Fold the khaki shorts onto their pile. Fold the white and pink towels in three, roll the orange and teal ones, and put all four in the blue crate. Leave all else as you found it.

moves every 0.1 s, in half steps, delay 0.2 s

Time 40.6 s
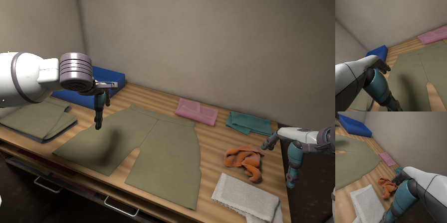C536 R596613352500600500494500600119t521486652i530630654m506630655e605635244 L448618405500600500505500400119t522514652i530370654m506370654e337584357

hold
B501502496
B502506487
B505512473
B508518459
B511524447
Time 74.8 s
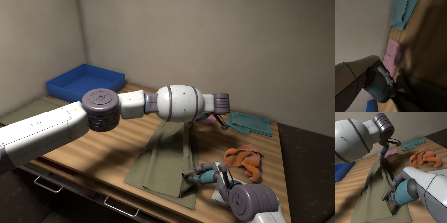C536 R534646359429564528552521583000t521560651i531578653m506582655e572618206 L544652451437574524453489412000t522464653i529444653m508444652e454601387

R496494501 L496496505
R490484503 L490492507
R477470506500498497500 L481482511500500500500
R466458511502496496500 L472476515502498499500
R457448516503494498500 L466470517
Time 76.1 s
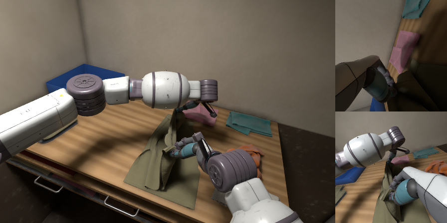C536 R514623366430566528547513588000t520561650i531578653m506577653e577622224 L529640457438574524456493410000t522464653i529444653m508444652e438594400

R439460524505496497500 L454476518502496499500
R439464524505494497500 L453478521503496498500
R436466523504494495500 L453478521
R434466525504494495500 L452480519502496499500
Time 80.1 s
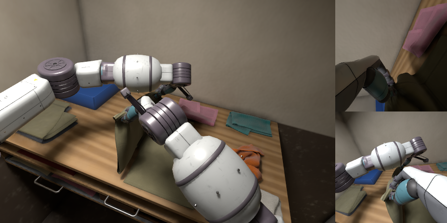C536 R475604381433569527537500593000t520561650i531578653m506577653e576623271 L503629467438575523464499407000t522464653i529444653m508444652e413587412

R539534482503500505500 L526524489503502505500
R539540482503500505500 L524524493503504505500e528502488
R539542482502500506500e502512423 L523524491502504506500e523504491
R540542484503500508500 L521522492501504504500
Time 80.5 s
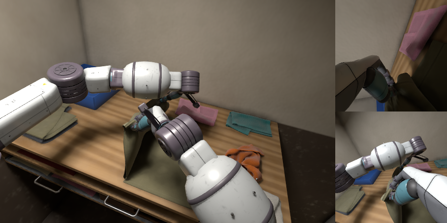C536 R482609378430566528537500593000t520561650i531578653m506577653e577628257 L509633465436572525463500407000t522464653i529444653m508444652e421590409

R540542484503500508500 L521522492502504503500
R540544484502500506500 L521524492503506505500
R540542484502500506500 L523524491
R540540484500500507500 L523522491501504504500
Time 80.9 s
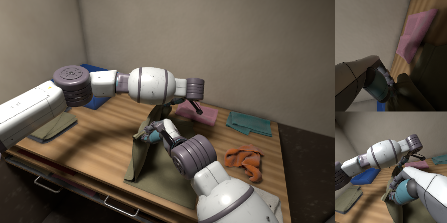C536 R491618374427562529536499593000t520561650i531578653m506577653e577630242 L514638463434569528460500408000t522464653i529444653m508444652e426592407

R539540482500500507500 L524520493503504505500
R539540482500502507500 L524520493503504505500
R540540484500502507500 L523522491503504505500
R540540484500502507500 L523522491
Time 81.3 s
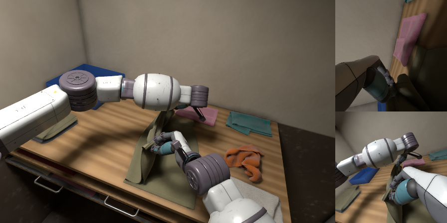C536 R499627371424558529536500593000t520561650i531578653m506577653e576631229 L519643462432567531458500409000t522464653i529444653m508444652e431595404

R538540485500500507500 L523522491502504503500
R537540483500502507500 L521522492502504506500
R540540484500502507500 L521520492502504506500
R539540482500502507500 L523520491503504505500
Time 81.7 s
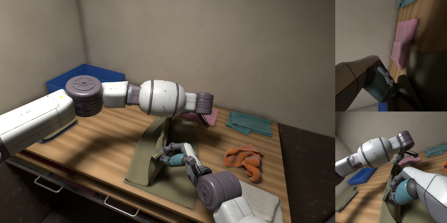C536 R507635368421554530537502593000t520561650i531578653m506577653e574630218 L524647460431564534456500410000t522464653i529444653m508444652e437598401

R539540482500502507500e493484466 L523520491
R537542483499502508500 L523522491502504503500
R537542483500502510500 L521520495503504505500e520528483
R537542483500502510500 L520518493503504505500e523534484
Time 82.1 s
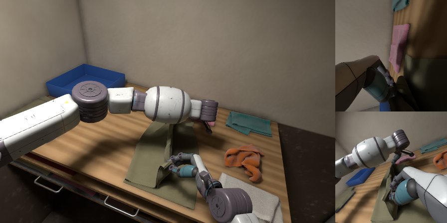C536 R514642365419550532538503592000t520561650i531578653m506577653e572627210 L528651458430561536454500411000t522464653i529444653m508444652e442601397

R537540483499502508500 L520520493503502505500e522530479
R533538484497502507500 L520518493503504505500e519524482
R530532486499502506500 L517516496e517522486
R522524489499500506500 L509512499501502502500
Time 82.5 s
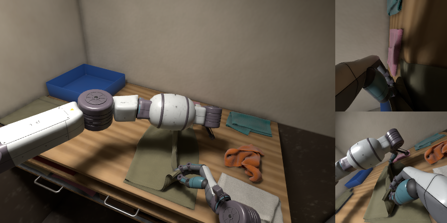C536 R523652362416544533539506592000t520561650i531578653m506577653e571626205 L533655456428558539453500412000t522464653i529444653m508444652e447607393

R513514494 L506504501501502502500
R504506495
R500502497500500500500 L500500503
hold
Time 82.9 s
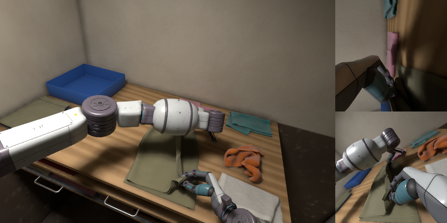C536 R528657360415541533540507592000t520562650i531578653m506577653e570627203 L536658455428556540452500412000t522464653i529444653m508444652e450610390

hold
hold
R500500497 L501500504
R502500496 L502500503
R505502494 L506502501500502500500
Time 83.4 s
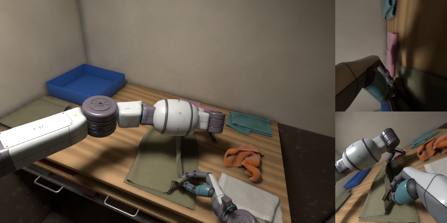C536 R528657360415541534540507591000t520562650i531578653m506577653e570627203 L536658455428556540451500413000t522464653i529444653m508444652e451610390

R510502490500500503500 L510502500501504502500
R515504490 L514504500
R516508488501500504500 L516504498501504502500e511514487
R515506490 L514506500501504502500e509518489
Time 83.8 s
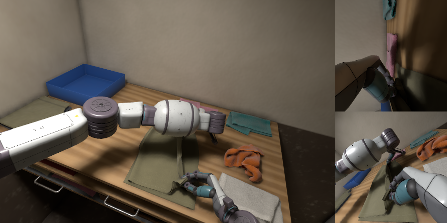C536 R530657359415540534540507591000t520562650i531578653m506577653e569627202 L537658455428556541451500413000t522464653i529444653m508444652e452610389

R511506492500498503500 L512506499501504502500e506516491
R508502494 L508502501
R504502495 L505502504
R502502496
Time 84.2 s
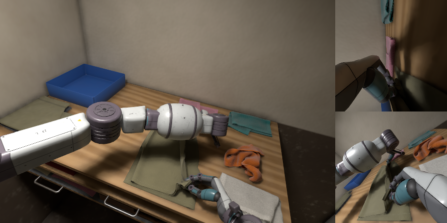C536 R533659358414538534540507591000t520562650i531579653m506578654e569627201 L541659454428555542449499414000t522464653i529444653m508444652e455613386

hold
hold
L498500504500502500500
hold
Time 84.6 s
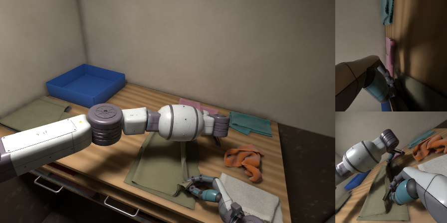C536 R534659357414538534540507592000t520562650i531579653m506578654e569627201 L542660453428554543449500414000t522464653i529444653m508444652e456614385

hold
hold
Rt505521489i498483494m500494497 Lt503467488i499516492m499504497
R499500496t503500498i499495498m500502499 L499498506t501483495i501497500m499489501
Rt502472504i499511501m500514501 Lt500507500i501470504m498469504
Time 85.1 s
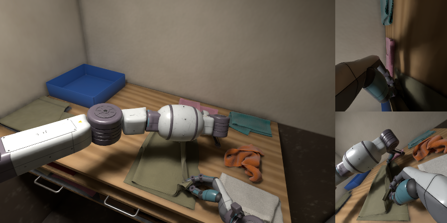C536 R534659357414538534540507592000t520562650i531579653m506578654e569627201 L542660453428554543449500414000t522464653i529444653m508444652e456614385

Rt503463504i500519501m500518501 Lt499519500i500459503m499465503
R499498498t501456503i499520501m500518501 Lt498524501i499465500m500474501
Rt500474500i500512500m500510500 Li499480498m500483499
Rt499488500i500503500m500503500 Lt500506500i500494498
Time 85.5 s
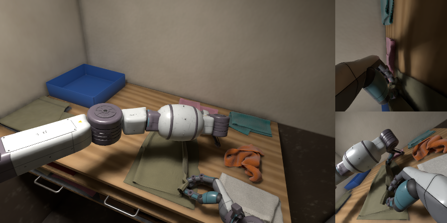C536 R534659357414538534539508592037t522535654i530592654m505593655e569627200 L542659454428554543448500414039t522473653i530413657m505414655e456614385

hold
Lt500499500
Rt500501500 Lt500499500
hold
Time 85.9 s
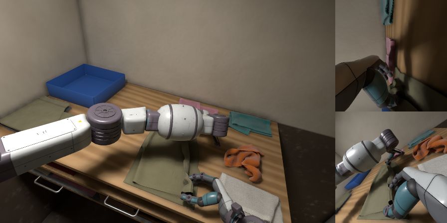C536 R534659357414538534539508592061t521517654i530598655m505599655e569627201 L541660454428554543448500414061t521483653i530402654m506402654e456614385

R502500499 L502500499
hold
hold
R502500499 L502500499
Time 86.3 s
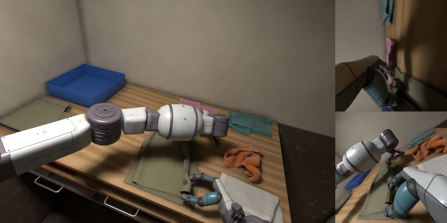C536 R534659357414538534539508592060t521518654i530598655m505599655e569627201 L542660454428554543448500414060t521483653i530402654m506402654e456614385

hold
R503500500
L503500500
R502500499
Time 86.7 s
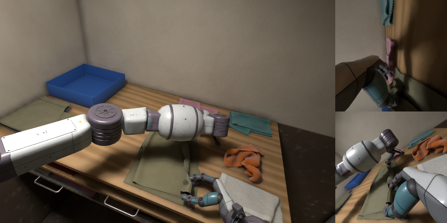C536 R534659356414538534539508592060t521518654i530598655m505599655e569627200 L542659454428554543448500414060t521483653i530402654m506402654e456614385

R502500499 L503500498
R502500499
hold
R502500499 L502502499
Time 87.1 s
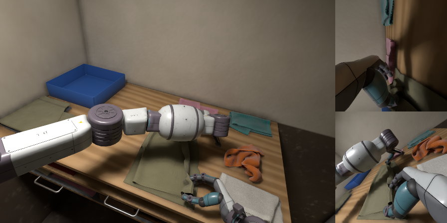C536 R535659356414538534539508592060t521518654i530598655m505599655e569627200 L542659454428554543448500414060t521483653i530402654m506402654e457614384

hold
R502500499 L502500499
R502500499 L503498500
hold
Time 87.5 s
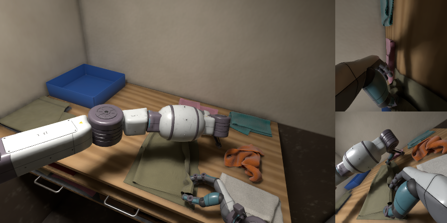C536 R535659356414538534539508592060t521518654i530598655m505599655e569626200 L543660453428554543448500414060t521483653i530402654m506402654e457614384

R502500499 L502500499
hold
hold
hold
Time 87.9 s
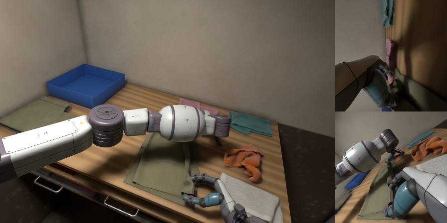C536 R535659356414538534539508592060t521518654i530598655m505599655e569626200 L543660453428554543448500414060t521483653i530402654m506402654e457614383

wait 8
R508498497 L506498498499500498500
R518496494498500497500 L513496494497500495500
R532488487497500492500 L524490485496500491500
R542482483496500488500 L532482482494500487500
R540474484494500485500 L526474482491500484500
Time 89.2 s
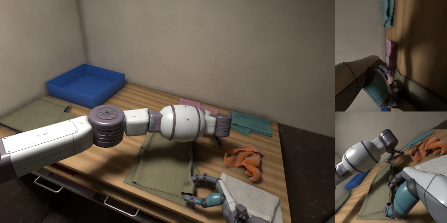C536 R537659356414539533539508592060t521518654i530598655m505599655e569625200 L544659453429556543448499414060t521483653i530402654m506402654e458614382

R531468488493500480500 L516466484489500481500
R519462496494498477500 L502462489488498479500
R511456502494496475500 L497456490487496478500
R511450505492496471500 L495452489485494476500e465472537
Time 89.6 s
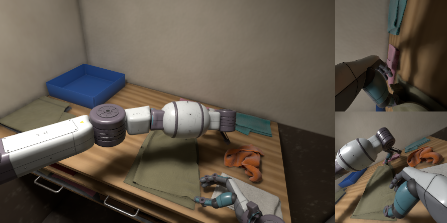C536 R545654352419549532540507591060t521518654i530598655m505599655e569619197 L550655449436566539448500414060t521483653i530402654m506402654e459611382

R510446507494496470500 L494448487485492476500e465464534
R507448510494494470500 L492446486487492478500e466454531
R504452512496494473500 L491450487489492481500e470454526
R503464510496496481500 L494464492492494486500e478462518
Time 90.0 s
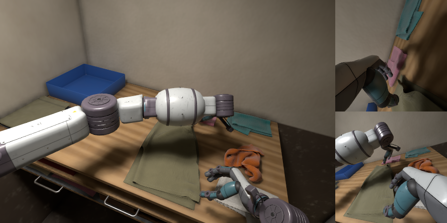C536 R548645353430565528539503592060t521518654i530598655m505599655e570616199 L550646446447579530451500413060t521483653i530402654m506402654e452605389

R502478506498498487500 L497478495493496490500e488474511
R502490503 L500488497
hold
L500500500
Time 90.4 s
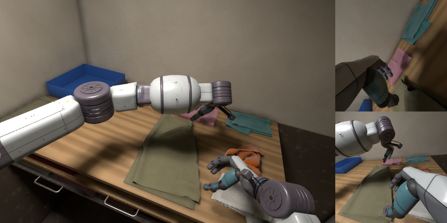C536 R549638355440576524537500593060t521518654i530598655m505599655e571618204 L549638443455586523455500411060t521483653i530402654m506402654e447597394

hold
B500499501
B498496508
B495490521
